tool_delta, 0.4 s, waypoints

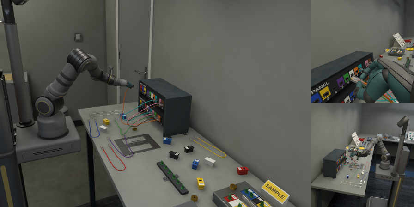R -123 451 1428, 60 53 60, 74 -9 -66, 2, tips 15 27 91, 15 46 93, 5 38 52. Base. Camera 706, 2 36 93, 100 -5 0

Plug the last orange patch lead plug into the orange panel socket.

R477547533441515539498t503518490i504484488m500500500 B500500500
